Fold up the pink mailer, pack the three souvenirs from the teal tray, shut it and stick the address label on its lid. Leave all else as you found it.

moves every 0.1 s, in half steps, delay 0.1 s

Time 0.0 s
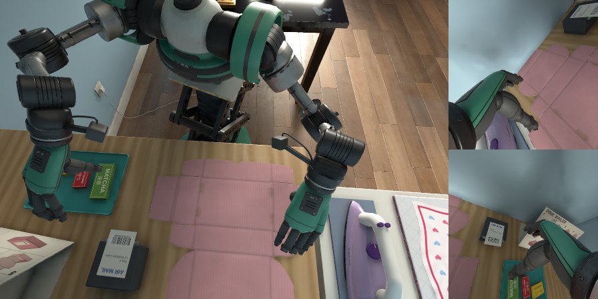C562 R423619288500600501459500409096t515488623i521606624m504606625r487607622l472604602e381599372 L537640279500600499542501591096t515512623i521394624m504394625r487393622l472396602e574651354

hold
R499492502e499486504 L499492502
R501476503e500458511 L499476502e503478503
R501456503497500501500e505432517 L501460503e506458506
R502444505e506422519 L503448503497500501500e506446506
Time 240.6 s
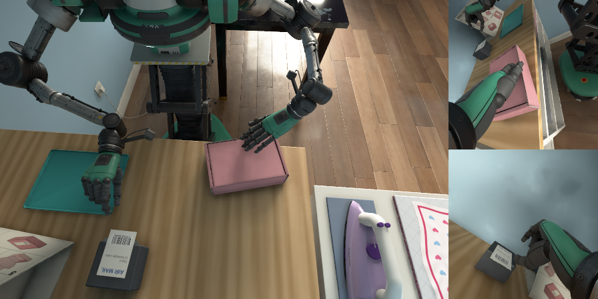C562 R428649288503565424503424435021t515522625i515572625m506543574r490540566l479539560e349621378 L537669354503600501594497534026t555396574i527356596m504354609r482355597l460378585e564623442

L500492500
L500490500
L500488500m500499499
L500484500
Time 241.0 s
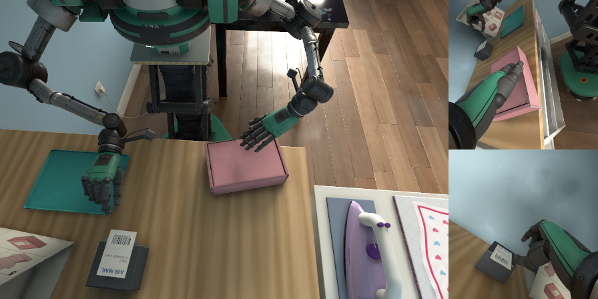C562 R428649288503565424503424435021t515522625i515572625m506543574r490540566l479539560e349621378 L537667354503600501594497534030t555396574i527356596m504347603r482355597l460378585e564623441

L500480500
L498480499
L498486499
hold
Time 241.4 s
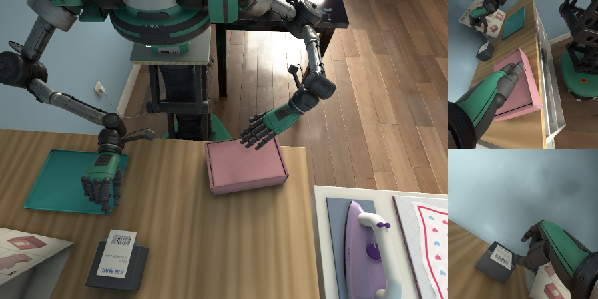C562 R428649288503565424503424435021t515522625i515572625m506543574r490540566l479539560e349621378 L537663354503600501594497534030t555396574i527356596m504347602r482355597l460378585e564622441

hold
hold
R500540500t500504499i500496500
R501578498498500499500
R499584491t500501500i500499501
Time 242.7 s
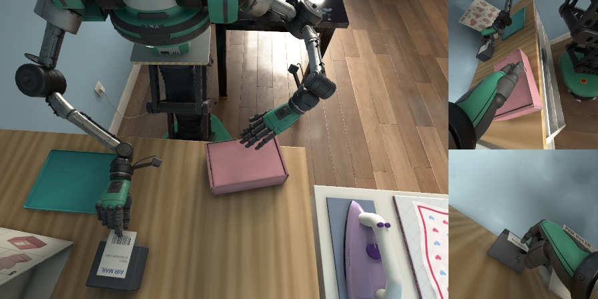C562 R428670276504564423503423436013t515527624i515567625m506543574r490540566l479539559e360628376 L537663354503600501594497534030t555396574i527356596m504347602r482355597l460378585e564622441

hold
hold
R499498502
Rt500503500i500497500
Rt500505500i500495500
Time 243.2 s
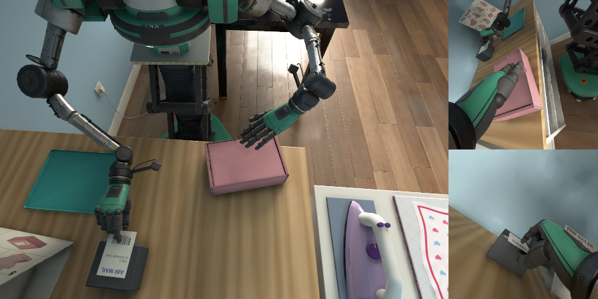C562 R428670274504564423503423436014t515526624i515567625m506543574r490540567l479539559e362628375 L537663354503600501594497534030t555396574i527356596m504347602r482355597l460378585e564622441

Ri500495500
Rt500504500i500495500
Rt500504500i500495500
Rt500504500i501495500
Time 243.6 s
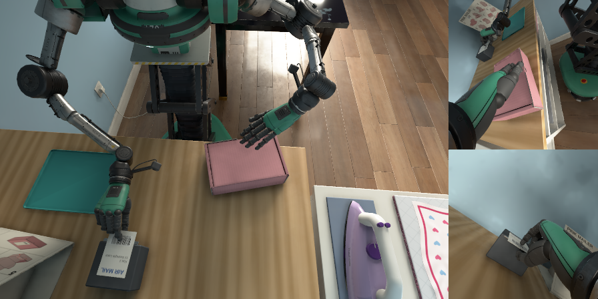C562 R428670274504564423503423436005t515532624i515561626m506543574r490540567l479539559e362628375 L537663354503600501594497534030t555396574i527356596m504347602r482355597l460378585e564622441

Rt500504500i501494500
Rt500504500i501495500
Rt500504500i500497500
Rt500505500i500500499
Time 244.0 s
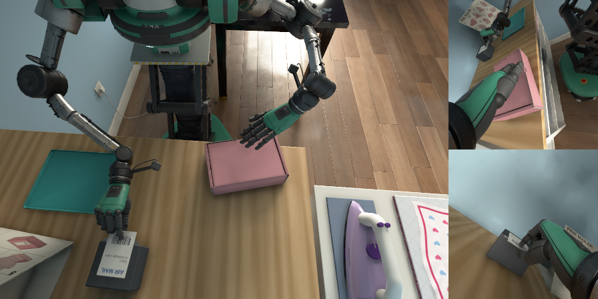C562 R428670274504564423503423436000t515536624i516557626m506543574r490540567l479539559e362628375 L537663354503600501594497534030t555396574i527356596m504347602r482355597l460378585e564622441

Rt500504499i501493498m500500499r500500499
Rt501508497i502487496m500500497r500500497l500500498
Rt501512495i503482494
Rm500500497r500500497l501500497
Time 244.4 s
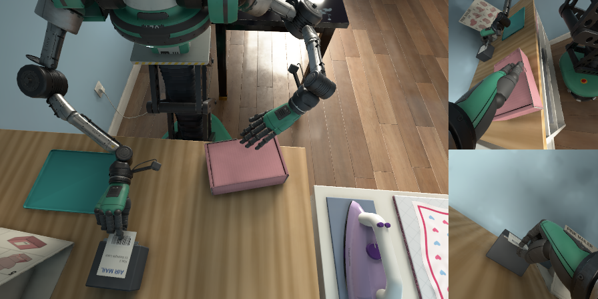C562 R428670274504564423503423436000t515538624i516555626m506543572r490540565l479539558e362628375 L537663354503600501594497534030t555396574i527356596m504347602r482355597l460378585e564622441

Ri503485494m500500497r500500497
Rt501509497m500500497r500500497l501501497
Rm500500497r500500497
Rm500500497r500500497l500500498
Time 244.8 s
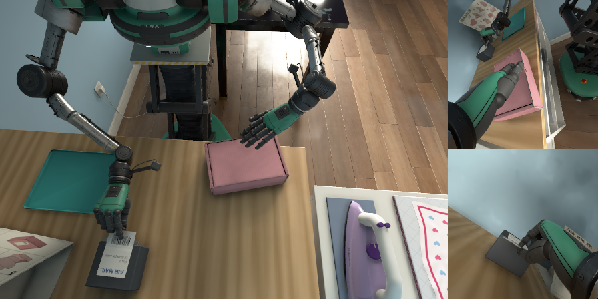C562 R428669274503564423503423436000t516540623i517555626m507543569r490540561l479540555e362628375 L537663354503600501594497534030t555396574i527356596m504347602r482355597l460378585e564622441

Rm500500497r500500497l500500498
hold
Rm500500497r500501498l500501498
R502504501
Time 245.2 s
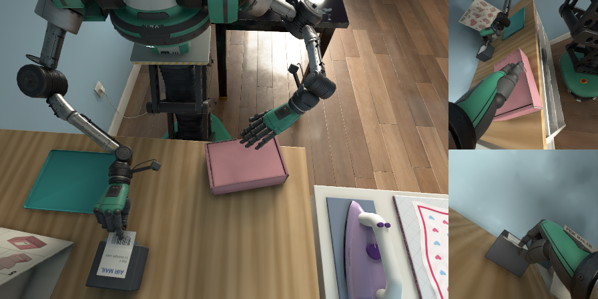C562 R428669274503564423503423436000t516540623i517555626m507544566r491540558l479540553e362628375 L537663354503600501594497534030t555396574i527356596m504347602r482355597l460378585e564622441

R501492496
R500478489m500501499r499501499l500501499
R500470481e496482488
R500468477e499480485
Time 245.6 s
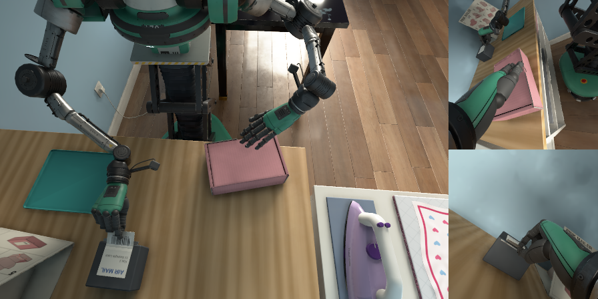C562 R428667273504564423503423436000t516541623i518552625m507544563r490541557l479541551e361627375 L537663354503600501594497534030t555396574i527356596m504347602r482355597l460378585e564622441

R499470478t501509497i501488495r500502499
R499468480
R499468480
R499468478
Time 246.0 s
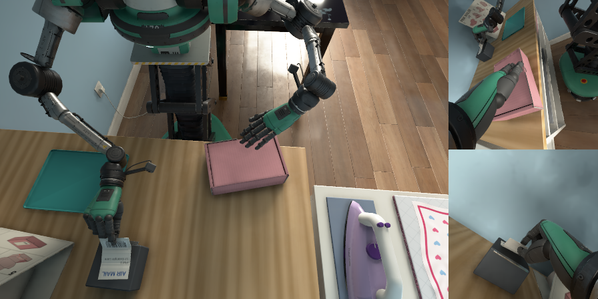C562 R428660268504564424503423436000t515541623i517551625m507544563r490543556l478541551e361624372 L537663354503600501594497534030t555396574i527356596m504347602r482355597l460378585e564622441

R499468480
R499468480
R498468482
R498468482
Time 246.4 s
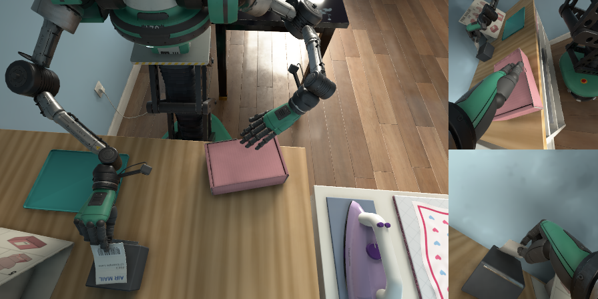C562 R427653263504564424503423436000t515541623i517551625m507544563r490543556l478541551e361621370 L537663354503600501594497534030t555396574i527356596m504347602r482355597l460378585e564622441

R498466482e500480489
R499464485
R499458496
R501454504
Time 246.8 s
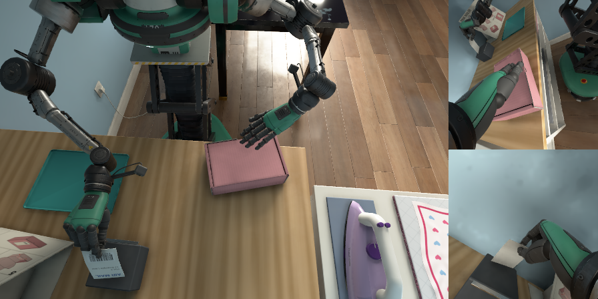C562 R427645261504564423503423436000t515541623i517551625m507544563r490543556l478541551e361617368 L537663354503600501594497534030t555396574i527356596m504347602r482355597l460378585e564622441

R501468504
R499488502
hold
hold
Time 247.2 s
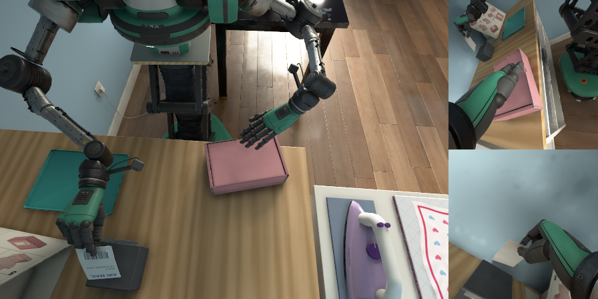C562 R427641261504564424503423436000t515541623i517551625m507544563r490543556l478541551e360616368 L537663354503600501594497534030t555396574i527356596m504347602r482355597l460378585e564622441

hold
B498503500
B494507500
B489512499
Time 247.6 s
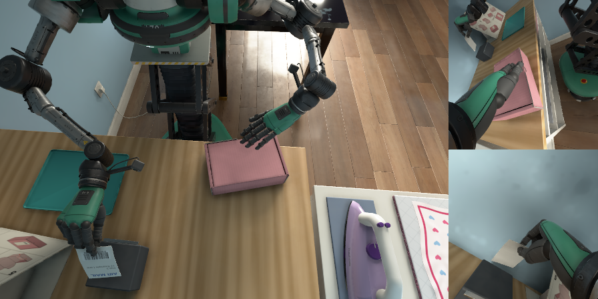C562 R428641262504564424503424436000t515541623i517551625m507544563r490543556l478541551e361616369 L538663355503600502594496534030t555396574i527356596m504347602r482355597l460378585e566622442

B486517499
B482521499
B479525498
B476529498
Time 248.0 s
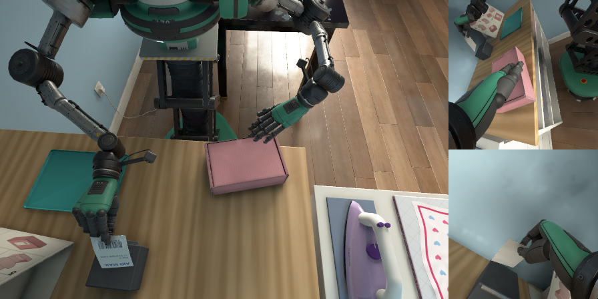C562 R435641268503564424503423436000t515541623i517551625m507544563r490543556l478541551e366616374 L545663361503600501594497534030t555396574i527356596m504347602r482355597l460378585e572622447

B473532498
B471534498
B469536497
B468538498
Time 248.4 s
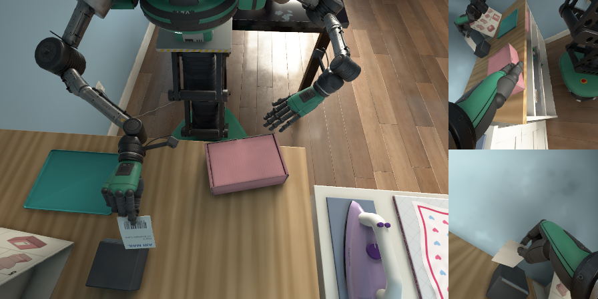C562 R448641280503564423502423436000t515541623i517551625m507544563r490543556l478541551e380616386 L559663372503600501594497533030t555396574i527356596m504347602r482355597l460378585e585622457

B468538498
B468538498
B468538497
B469537497
